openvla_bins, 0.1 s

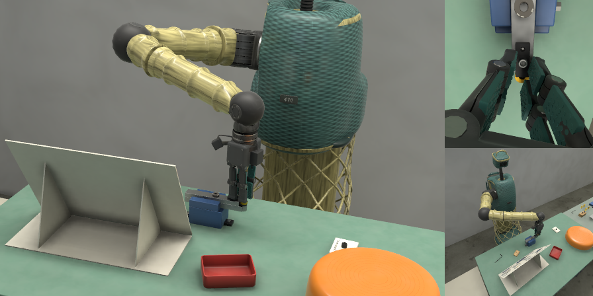R 48 114 1775, -5 92 40, 55 -31 77, 17. Camera 902, 4 -92 -39

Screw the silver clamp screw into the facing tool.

129 127 129 129 110 120 52
